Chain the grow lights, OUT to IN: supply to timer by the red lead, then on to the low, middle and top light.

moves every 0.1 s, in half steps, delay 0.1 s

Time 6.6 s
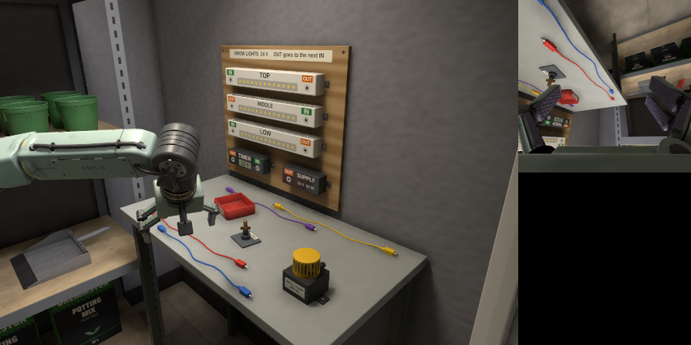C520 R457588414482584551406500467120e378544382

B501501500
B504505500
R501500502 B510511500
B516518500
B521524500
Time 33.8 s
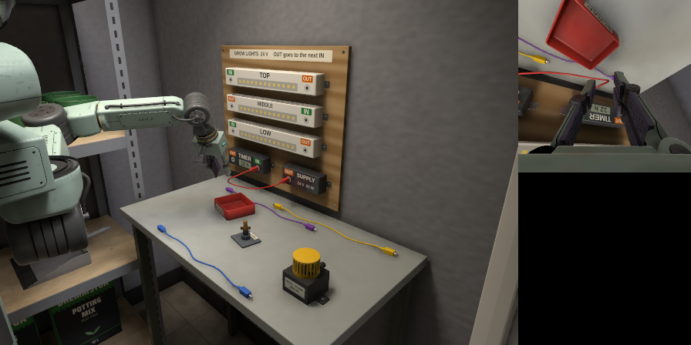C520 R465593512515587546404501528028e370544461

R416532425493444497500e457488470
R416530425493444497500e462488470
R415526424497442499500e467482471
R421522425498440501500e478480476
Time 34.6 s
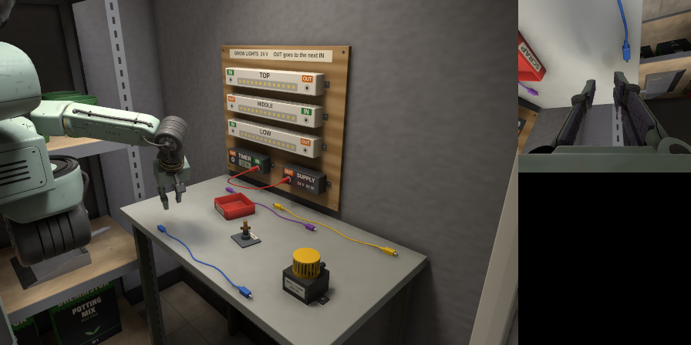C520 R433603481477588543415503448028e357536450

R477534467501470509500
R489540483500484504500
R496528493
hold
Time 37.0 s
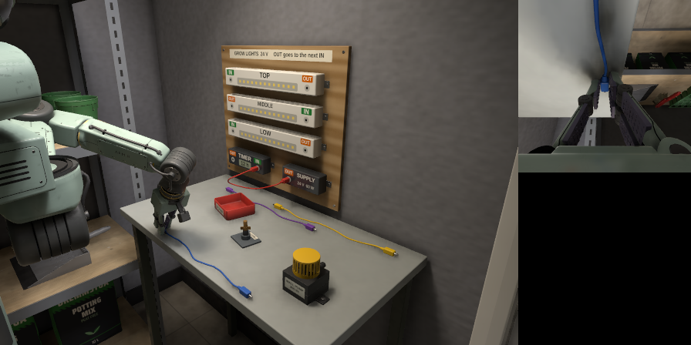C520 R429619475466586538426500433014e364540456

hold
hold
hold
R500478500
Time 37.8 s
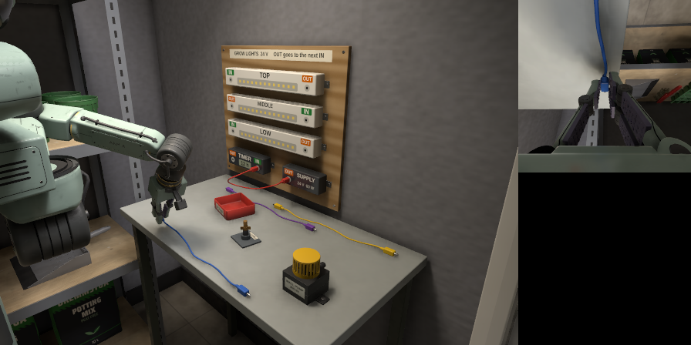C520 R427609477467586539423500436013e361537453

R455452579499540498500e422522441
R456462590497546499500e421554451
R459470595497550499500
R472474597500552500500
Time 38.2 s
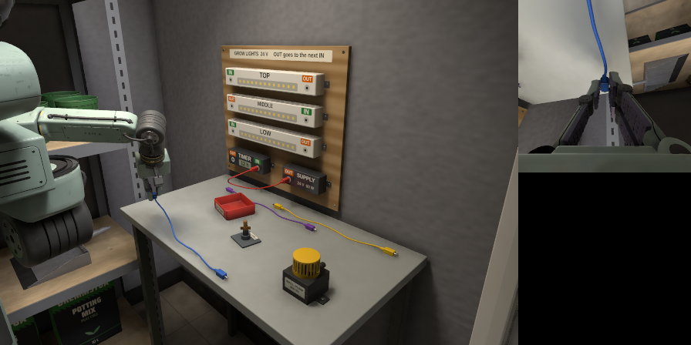C520 R418600494481588544408500461013e345541441

R484472601503554501500
R504476602503556501500e495526503
R523480602504556502500e508524521
R542482599506556501500e524524537
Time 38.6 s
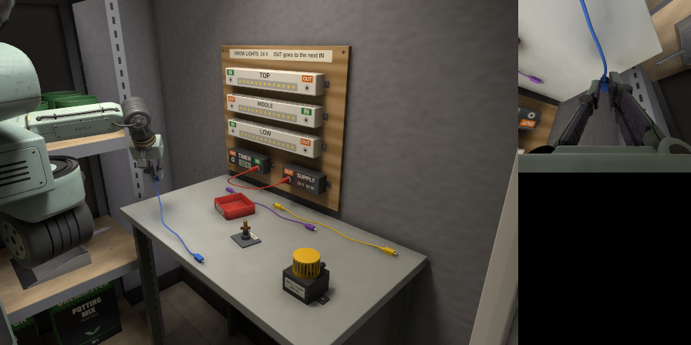C520 R416594515500588548400500499013e339548437

R555486593506556498500e535524547
R568490587506556498500e543526553
R578496578506554498500e550530556
R588502567504552500500e562526560
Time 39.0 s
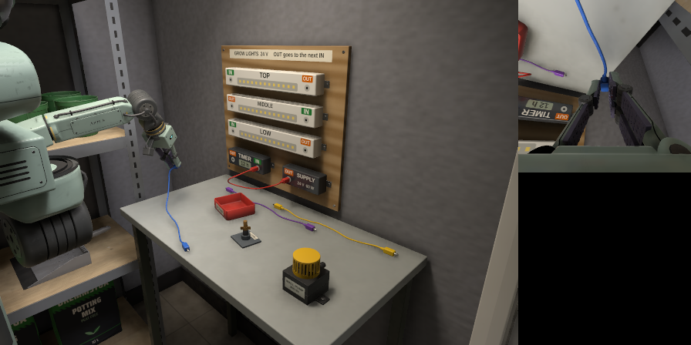C520 R427591534519586547407500538013e346553447

R596508557502552499500e569528560
R601518542500546500500e575530559
R600524533500540500500e576524551
R592520536500526500500e579510545
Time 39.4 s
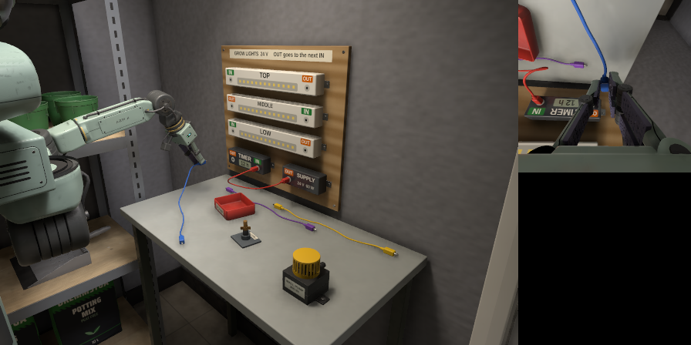C520 R446594545535586538426500567013e360559459

R582512543500516500500
R564506540
R544502531
R525500517
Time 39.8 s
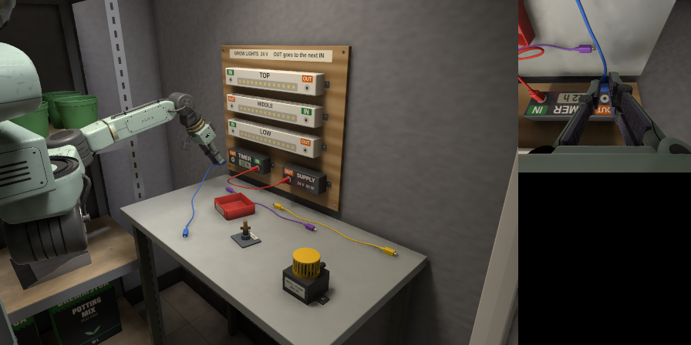C520 R460596554538586534433500575013e376561467

hold
hold
hold
R505500504498500501500
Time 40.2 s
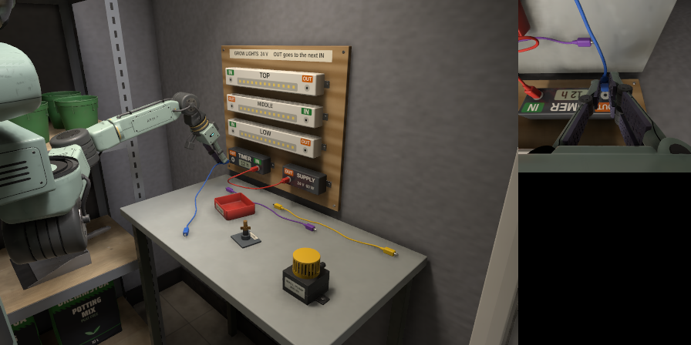C520 R463596555538586534433500574013e380561469

R508498509
R512498511
R511498510
R510500508
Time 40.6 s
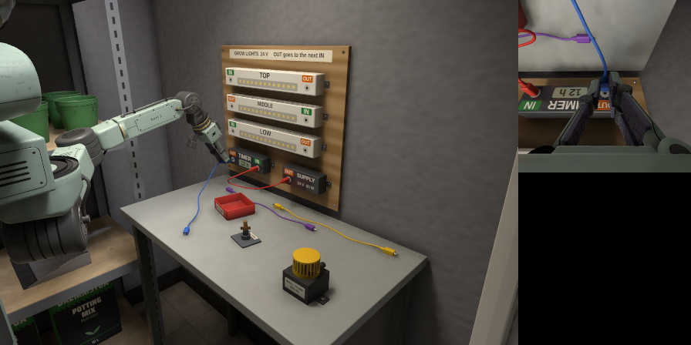C520 R464596557538586534433500574013e383561469

R508500509
R510502508
R511504510
R512506511
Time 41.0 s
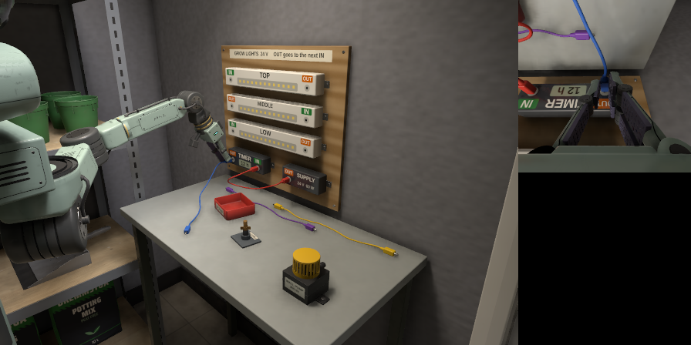C520 R466596558537587533433500574013e385561470

R513508513
R517508515502500499500
R520510516
hold
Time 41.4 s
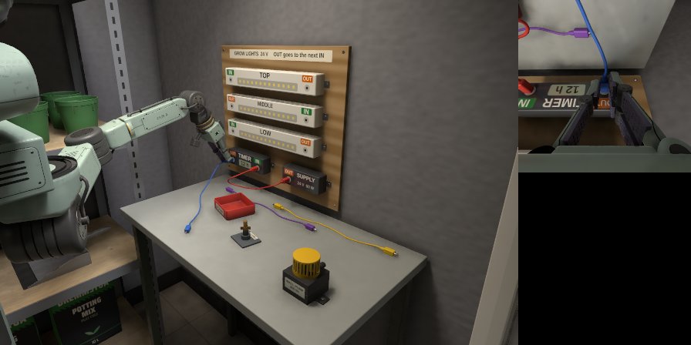C520 R467596560537587532433501575013e388561471

R513506509
R507502503
R501498497e483494496
hold
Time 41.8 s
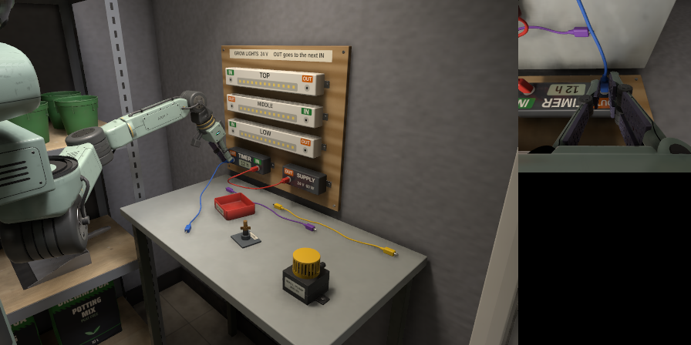C520 R467596559537587533433500574013e388561471

R501496497
hold
hold
R501498497500502500515
hold
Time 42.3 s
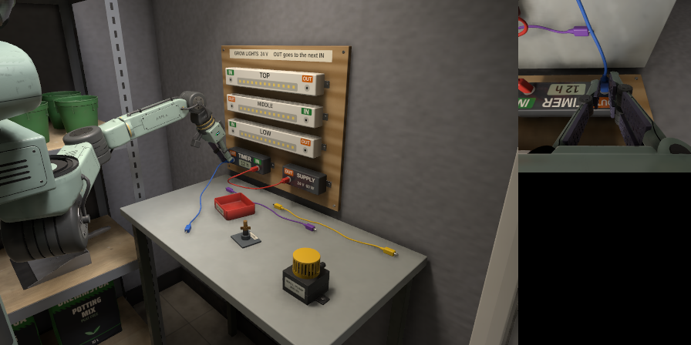C520 R467596559537587534433500574013e387560471

hold
hold
hold
hold
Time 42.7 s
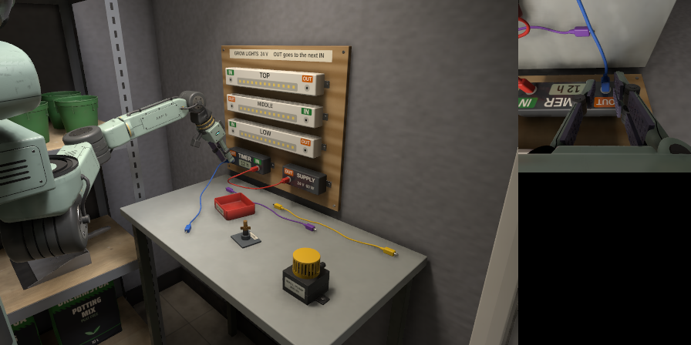C520 R467596559538587533434500575028e387560471

R495488496
R485466488
R476452473500508500500
R473456458500520500500
R478474447499534498500
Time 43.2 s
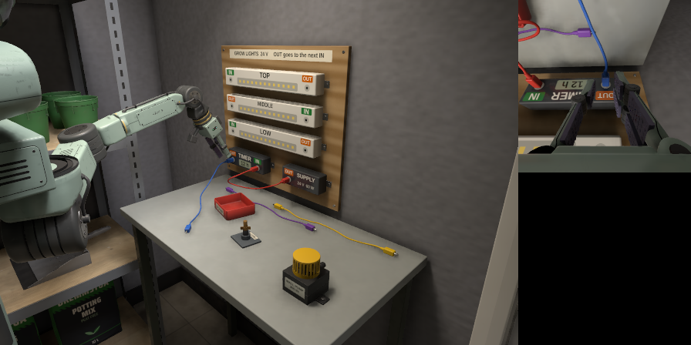C520 R464590556538586533435500576028e383558469

R481492441499548498500e457512485
R485506436500556500500
R486512433500560500500
R489516431497564499500
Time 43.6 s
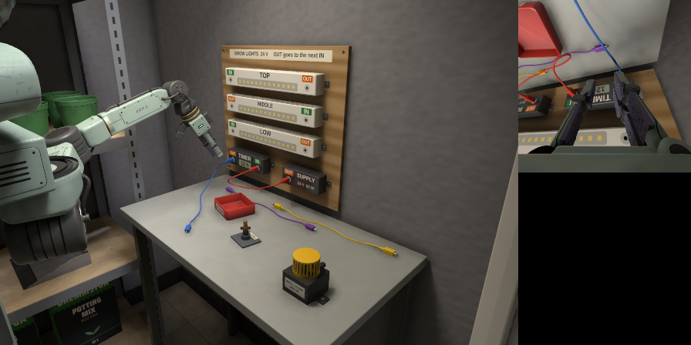C520 R460587544547586520462499592028e374560467

R486518430497564499500e489528498
R487518432497564499500e494520499
R486518430499564498500e494518499
R488518429500564500500
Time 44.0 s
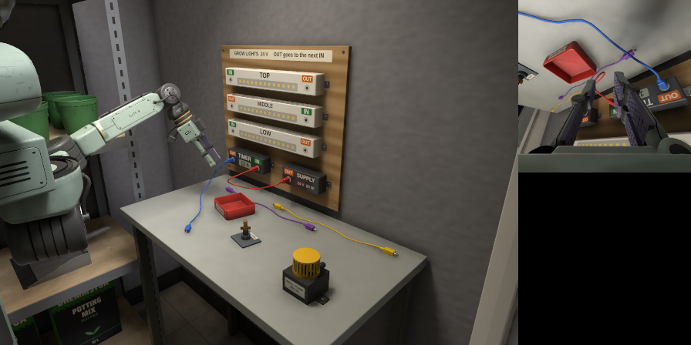C520 R457590530551586497506500600028e371566466

R486518430498564501500
R486516430498564501500
R486516430497564499500e510514505
R485516429497566499500e504496502
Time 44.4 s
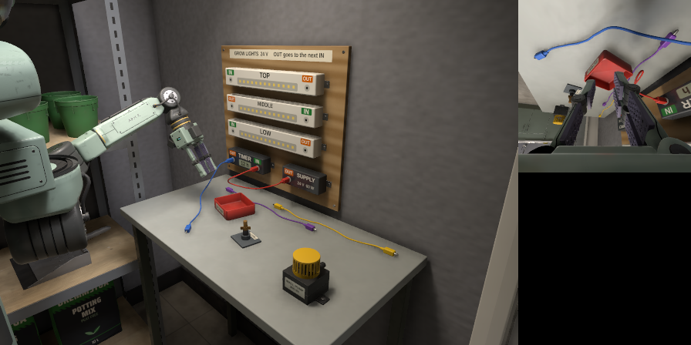C520 R454593515544586475550500587028e371570466

R485516431498564501500
R484516434500562500500e496450498
R486516433499562498500e490424492
R480516432498564501500e495434492
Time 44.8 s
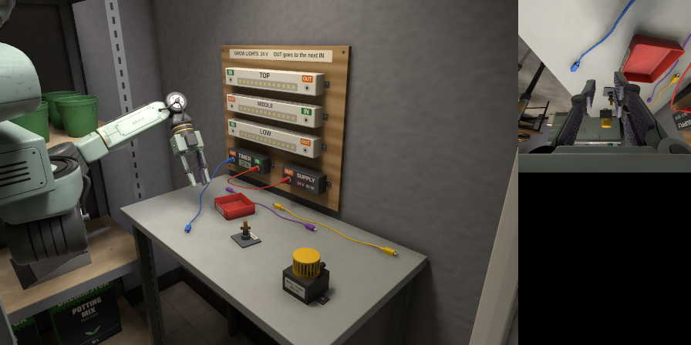C520 R451597501528586458583500555028e371567465

R483518433498564501500e505454497
R486524440498556501500e505464497
R487530447498550501500e505470497
R489538460500538500500e506490501
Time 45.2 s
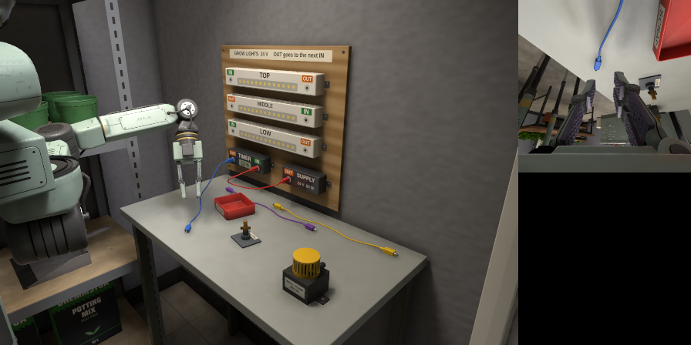C520 R447601487507586449599500514028e371556464

R495546477499522498500e502512503
R499540491499510498500
R500520496
hold
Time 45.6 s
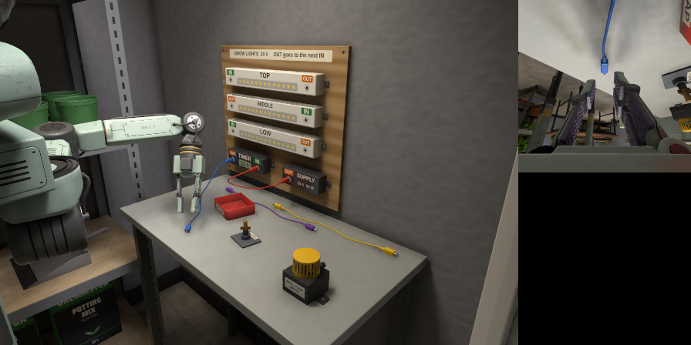C520 R446609481497585448600500495028e371556464

hold
hold
R499516503501500502500
R499530503
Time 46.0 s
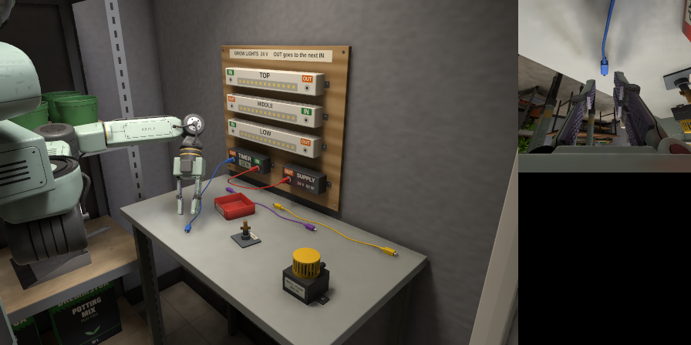C520 R446610481497585448600500494028e371556464

R500536500
R502534499
R500526500e497508499
R500518500
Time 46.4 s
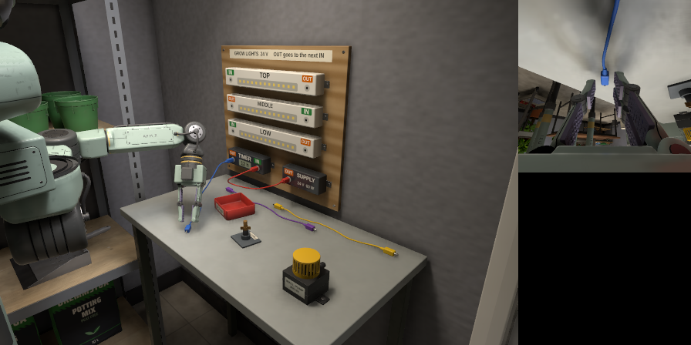C520 R446617481497586448600500494028e371560465

hold
hold
R500500500500498500472
hold
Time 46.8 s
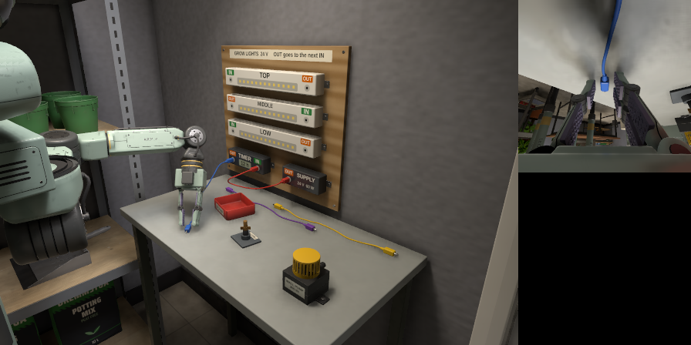C520 R446619481497586448600500494028e371561465

hold
hold
hold
hold
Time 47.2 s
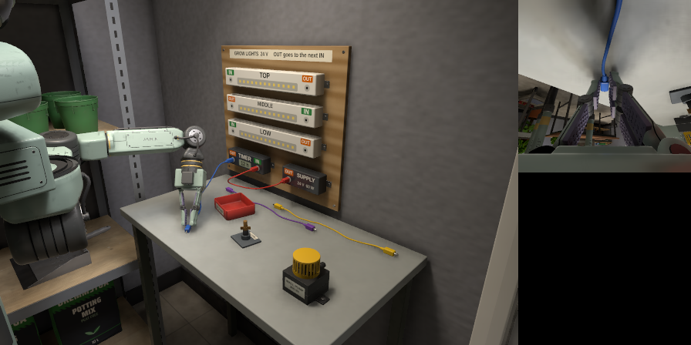C520 R446619481497586448600500495014e371561465

hold
hold
hold
hold
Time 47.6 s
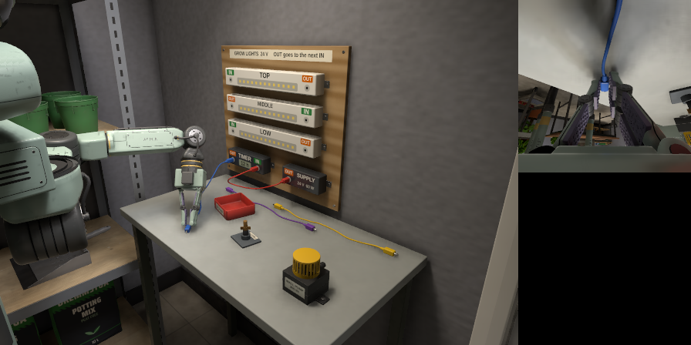C520 R446619481497586448600500495013e371561465

R500476500
R499452503500498500500
R501436513500488500500e500468496
R503438524500474500500e495464492
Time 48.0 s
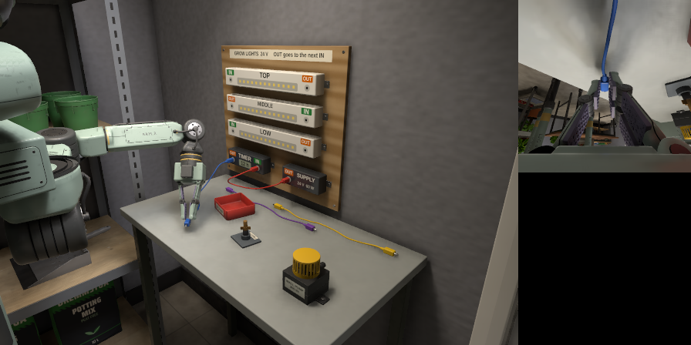C520 R446613481498586449600500496013e371559465

R507444536500460500500e492470491
R509454544500450500500e489478490
R509460551500444500500e485480488
R510464556502440499500e485480488
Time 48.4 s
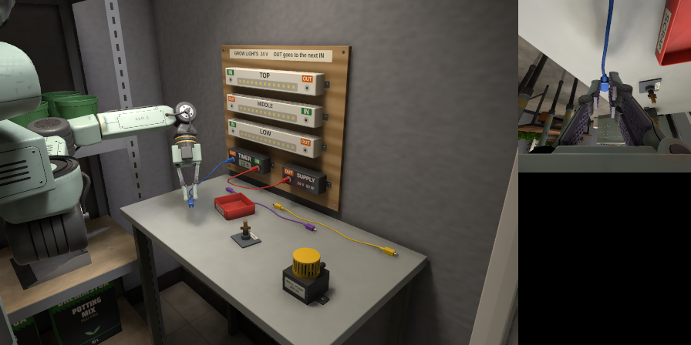C520 R447601489513586450596501527013e369553463

R510466556500438500500e484480486
R508466557500438500500e484480486
R508468557502440499500e484480486
R508466557502440499500e486476485
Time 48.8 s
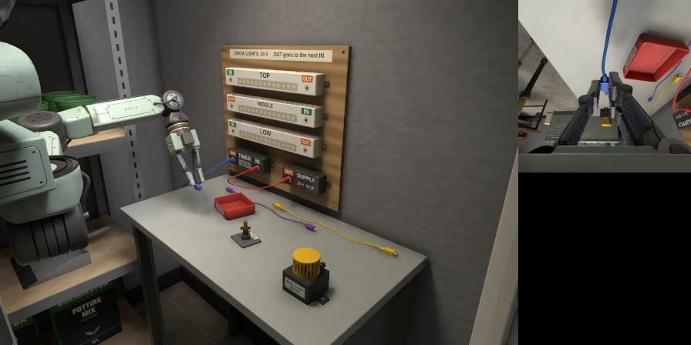C520 R449594501533586461575501566013e366548461

R508466557500438500500e488472484
R508466557501438502500e487486487
R508466557503438501500e489490490
R508466557502440499500
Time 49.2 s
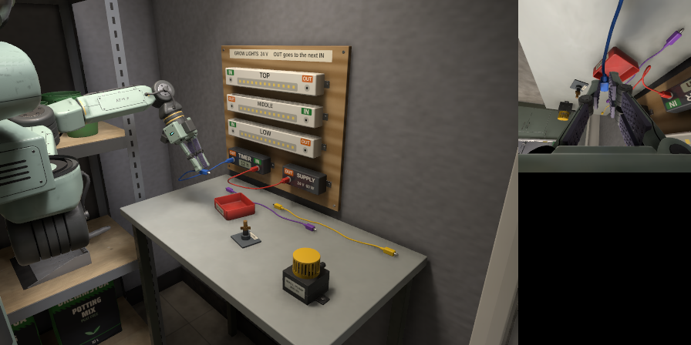C520 R451587514546586480538501592013e364544458

R505466556502440499500e495484492
R507466555500440500500e497486492
R508466557500438500500e503488498
R508466557502438499500e509484499
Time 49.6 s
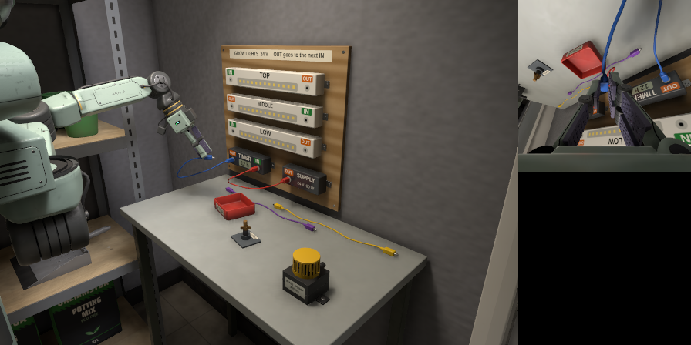C520 R452579525551586502495500600013e363541456

R507466559502438499500e514482500
R506466558503440501500e521492510
R511466557501442502500e529498515
R515472557500450500500e541496519
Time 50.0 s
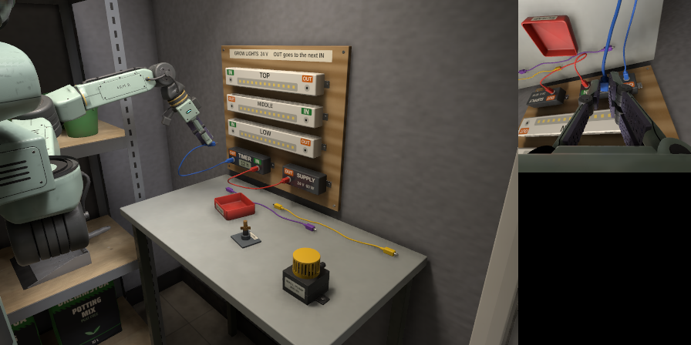C520 R454572538544586524452500588013e366538457

R529480560500460500500e558500527
R542488561500472500500
R545496552
R535500537503496501500
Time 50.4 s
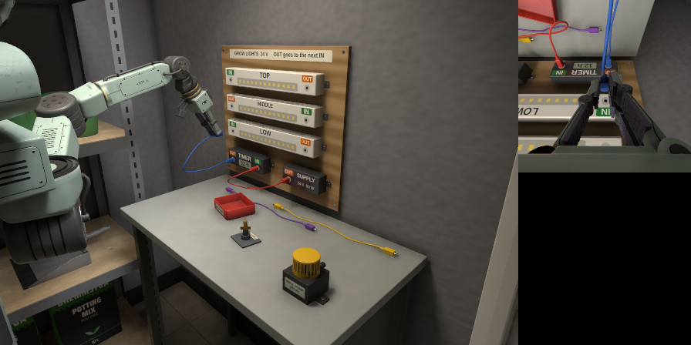C520 R460568550537586534432501573013e378538463

R519500519
R509500506
hold
hold
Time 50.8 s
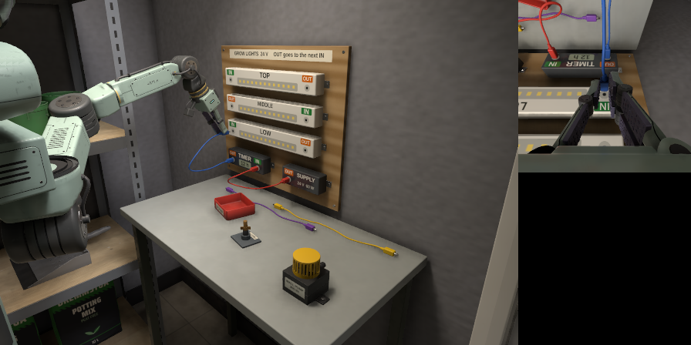C520 R464568554537586536431499572013e386539465

R502500503
R507500507
R511500510
R511500510
R508500509
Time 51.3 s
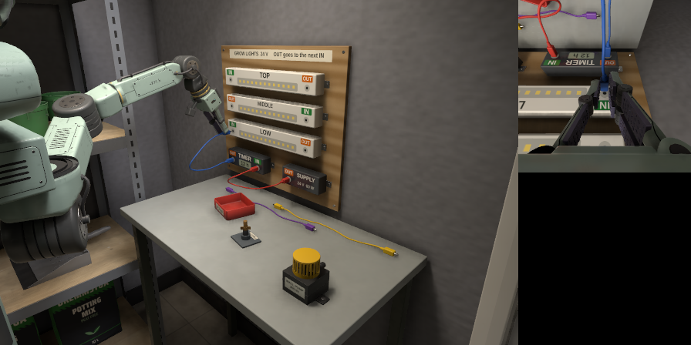C520 R465568555537586535431500573013e388539466

R510500508
R508502509
R510504508
R512506511
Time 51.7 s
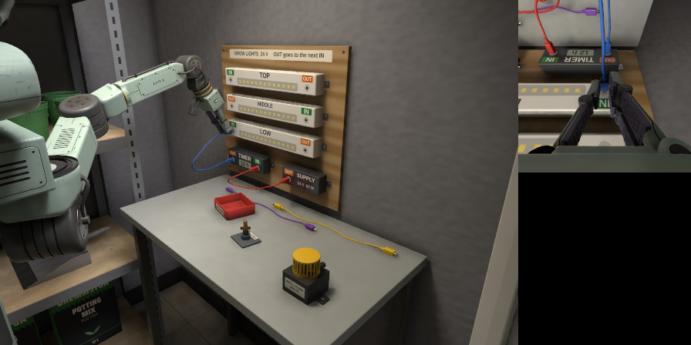C520 R467568557536586535431500573013e391540467

R513508513
R516508514
R517510515
R517512515
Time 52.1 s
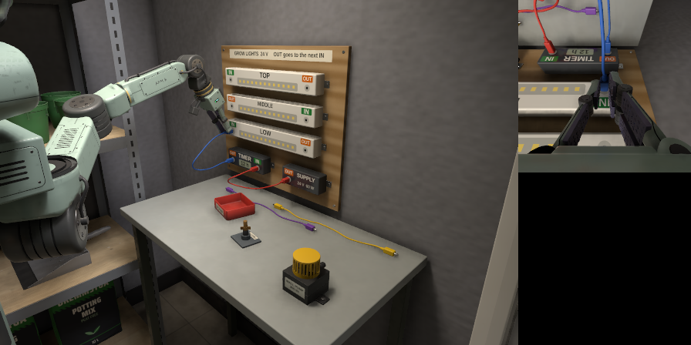C520 R468568557536587534431500573013e393540468

R512510511
R505504504e494494499
R499500498
hold
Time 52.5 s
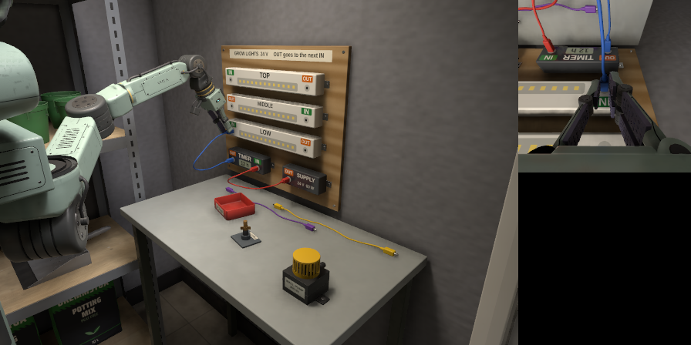C520 R468568558536587535431500573013e394540468

R499500498
hold
hold
R499498498500500500515
hold
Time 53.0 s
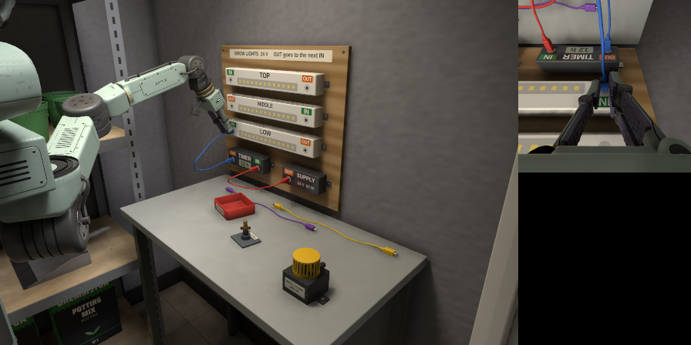C520 R468568558537586536431499572013e392539467

hold
R500500500
hold
hold
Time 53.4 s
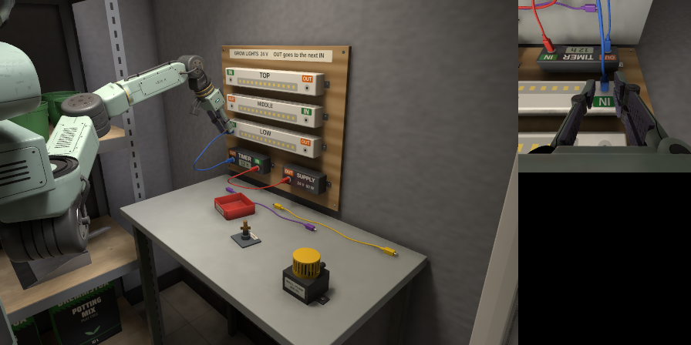C520 R468568558536586536431499572028e392539467

R495488496
R487468487
R488462467500506500500
R500472441499518503500
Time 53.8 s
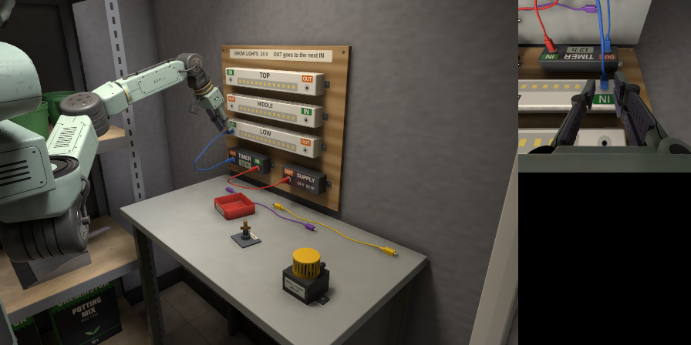C520 R467565557536586536431499572028e391538466

R519496422499530503500e457494485
R537522417501536502500e463504490
R549540414502542503500e473518498
R555548412502546503500e482528505
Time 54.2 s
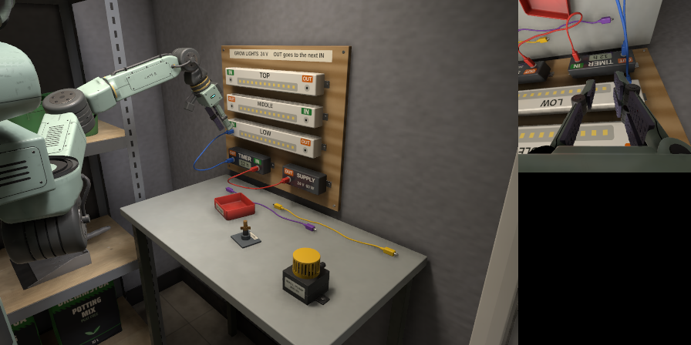C520 R470563542541586529445498584028e383537464

R556548417502546503500e491530508
R559548415502548503500e500532512
R560546416502550503500e509534513
R561546418504552502500e517534515
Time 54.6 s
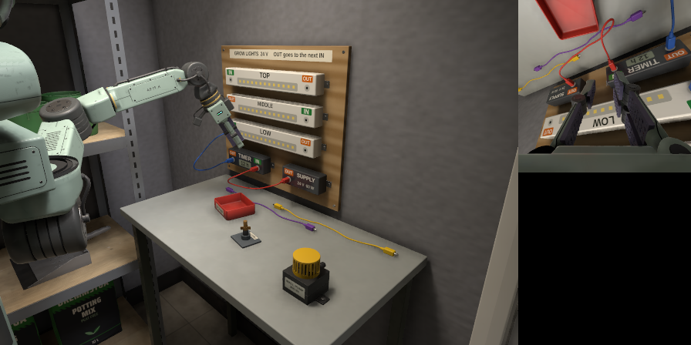C520 R482573524546587517476494597028e380542465

R561544421504550502500e525534517
R565544420503552501500e533534519
R566544422503552501500e543534520
R569546425504550500500e547532518
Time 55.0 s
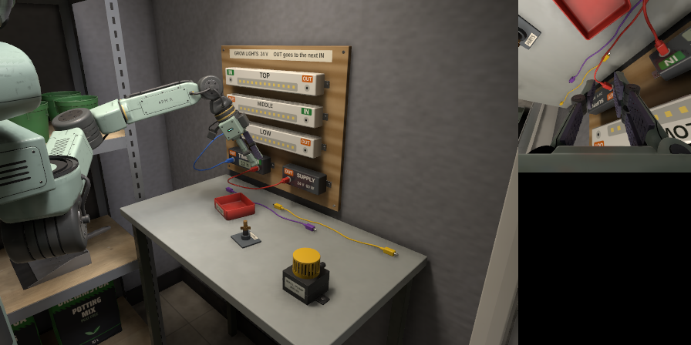C520 R495583507548587502513491599028e385549468

R569544430504548500500e556530517
R571542433504546500500e565530516
R577546434504546500500e572530513
R577548439504542500500
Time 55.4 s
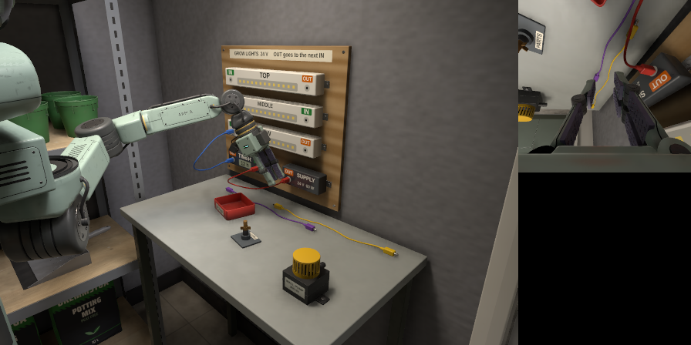C520 R510592491546588487547488587028e397556472

R574550445503538498500
R567554457503532498500
R553558471502522499500e549528499
R532554487502512499500
